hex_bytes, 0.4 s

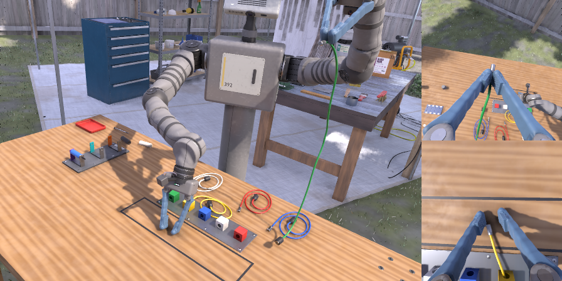R -67 694 793, -17 93 -33, -89 0 46, 26. L 259 86 725, -48 62 -63, -80 0 61, 0. Camera 712, 4 44 90, 100 -9 0

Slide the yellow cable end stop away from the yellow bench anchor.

876816629800800800CAD82882C7F9800800800FFF
